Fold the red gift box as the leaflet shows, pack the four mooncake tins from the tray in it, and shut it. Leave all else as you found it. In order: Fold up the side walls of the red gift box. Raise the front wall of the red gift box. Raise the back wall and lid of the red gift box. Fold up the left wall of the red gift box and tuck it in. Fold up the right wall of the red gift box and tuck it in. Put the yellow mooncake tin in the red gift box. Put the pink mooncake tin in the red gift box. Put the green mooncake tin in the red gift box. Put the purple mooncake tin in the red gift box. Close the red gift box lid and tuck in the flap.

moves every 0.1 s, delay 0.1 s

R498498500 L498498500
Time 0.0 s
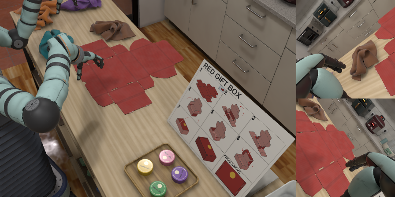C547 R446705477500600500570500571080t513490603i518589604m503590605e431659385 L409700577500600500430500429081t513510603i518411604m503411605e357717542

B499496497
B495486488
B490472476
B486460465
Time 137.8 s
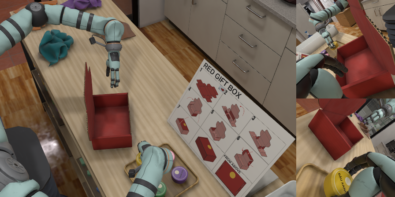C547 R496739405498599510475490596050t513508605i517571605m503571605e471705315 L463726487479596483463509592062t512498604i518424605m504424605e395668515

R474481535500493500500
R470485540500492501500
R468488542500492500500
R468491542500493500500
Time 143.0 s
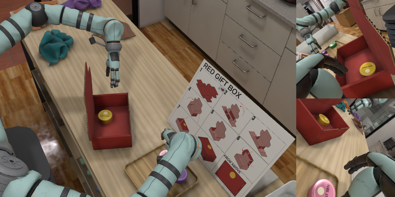C547 R518736412497599510475489596071t512497605i518581606m503582606e479703332 L463726487479596483463509592062t512498604i518424605m504424605e395668515

hold
hold
R498498501
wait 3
R498520501t500502500i500499500
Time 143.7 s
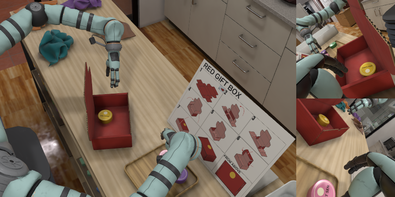C547 R517736413497599510475490596071t512497605i518581606m503582606e479703332 L463726487479596483463509592062t512498604i518424605m504424605e395668515

R498539501t500507501i500496501m500498500
R498533500t500504500i500496500m500496500
R498518500t500508500i500491500m500490500
R498507500t500509499i500491499m500488499
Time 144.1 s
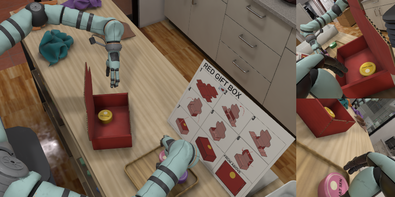C547 R517748413497599510475489596065t513501605i518579606m503580605e477709334 L463726487479596483463509592062t512498604i518424605m504424605e395668515

Rt500498500i500495500m500493500
R499498500t500506500i500497500m500498500
Rt501515499i500493500m500498500
Rt501523498i500489499m500495499
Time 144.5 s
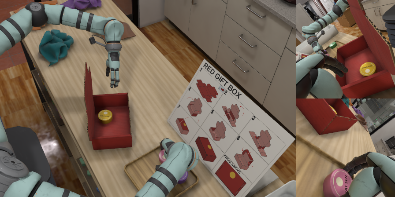C547 R517750413497599510475490596054t513504605i518571606m503571605e476710334 L463726487480596483463509592062t512498604i518424605m504424605e395668515

Rt501519498
Rt501520497i499486498m501491498
hold
R498495500
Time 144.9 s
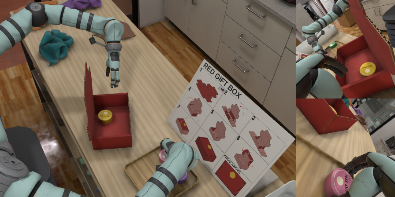C547 R517750413497599510475490596050t513508605i518571605m503571605e476710334 L463726487479596483463509592062t512498604i518424605m504424605e395668515

R497477501
R494459504
R489460510
R483470517500499500500
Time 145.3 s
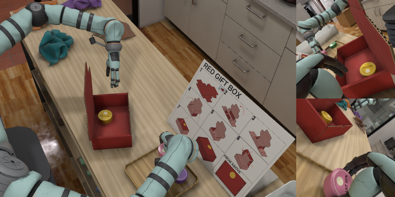C547 R516739414498599510475490596050t513507605i518570605m503571605e478706333 L463726487479596483463509592062t512498604i518424605m504424605e395668515

R475479526500497500500
R468483532500497500500
R465486536500497500500
R464489536500496501500
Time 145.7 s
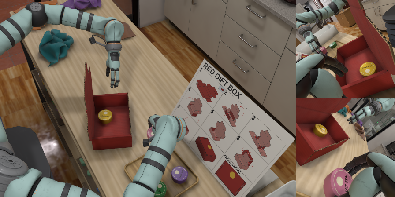C547 R505731427498600510472490595050t513507605i518570605m503571605e480703337 L463726487479596483463509592062t512498604i518424605m504424605e395668515

R463492537501496501500
R464495537501497500500
R464497536
R464499536500498500500
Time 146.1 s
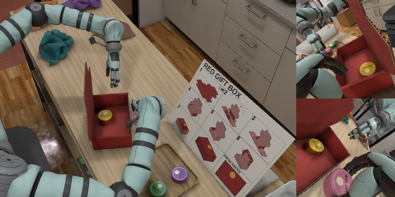C547 R489729444497600509467490594050t513507605i518570605m503571605e481703348 L463726487479596483463509592062t512498604i518424605m504424605e395668515

R464502536
R466504534501499500500
R476507524501499500500
R487512512
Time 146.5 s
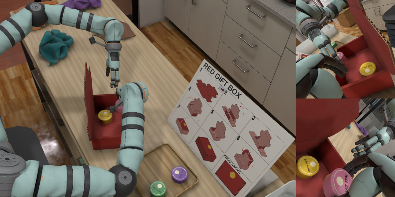C547 R475731459497600509465490593050t513507605i518570605m503571605e480704362 L463726487479596482463509592062t512498604i518424605m504424605e395668515

R493527505
R496540502
R498538501
R498528500t501516498i500490499m500494499
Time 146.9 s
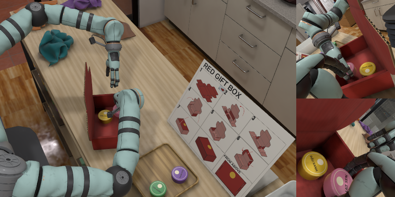C547 R473744462496599509465490593050t513507605i518570605m503571605e477711365 L463726487479596483463509592062t512498604i518424605m504424605e395668515

R499515499t500505500i500497500m500498500
Rt500499500i500501500m500501500
Rt500499500i500501500
Rt500499500i500502500m500502500
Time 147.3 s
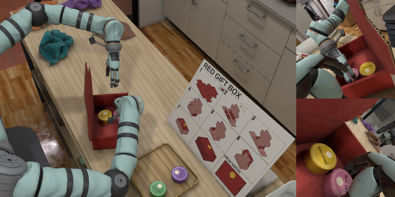C547 R472750462496599510465490593053t513506604i518571605m503572605e474715365 L463726487480596482463509592062t512498604i518424605m504424605e395668515

Rt500498500i500502500m500503500
R499499499t500495500i500506500m500506500
Rt500493500i500507500m500507500
Rt500495500
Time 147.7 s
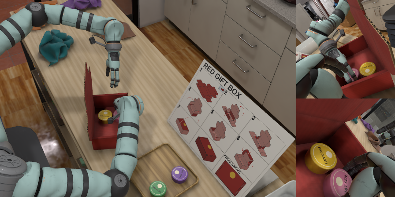C547 R472751462496599510465490593060t513502605i518575605m503576605e474715365 L463726487479596482463509592062t512498604i518424605m504424605e395668515

hold
R500493499t500498500i500502500m500502500
R500474499t500499500
R501458499t500499500i500502500m500502500
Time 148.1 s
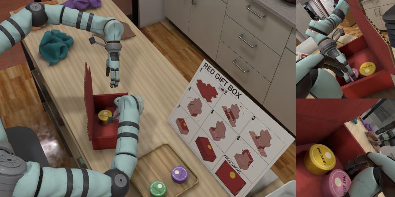C547 R473750462496599510465490593068t513498604i518580605m503580605e475715365 L463726487479596482463509592062t512498604i518424605m504424605e395668515

R502459498
R504469495e506487500
R509480482
R515487468500501500500
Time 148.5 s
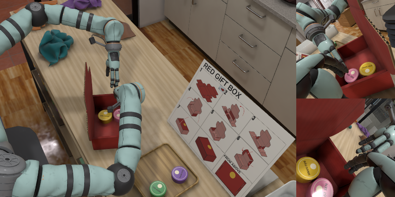C547 R474733460497599510465490593071t513497604i518582605m503582605e478707365 L463726487479596482463509592062t512498604i518424605m504424605e395668515

R518491458500502500500
R519494452
R519496451500501500500
R520497452500502500500
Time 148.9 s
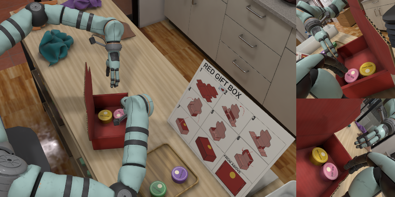C547 R482730442497599510467489594071t513497604i518582605m503582605e481705349 L463726487479596482463509592062t512498604i518424605m504424605e395668515

R520498452499502501500
R520498452499502501500
R520500452
R520501452499501500500
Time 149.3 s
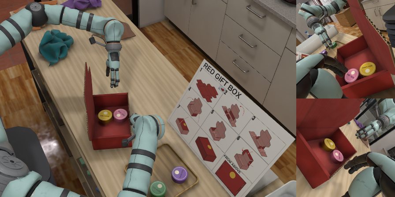C547 R491729421497599511470489595071t513497604i518582605m503582605e478702330 L463726487479596482463509592062t512498604i518424605m504424605e395668515

R521503452499502500500
R521505452500502500500
R521507453500502500500
R521509454499502500500
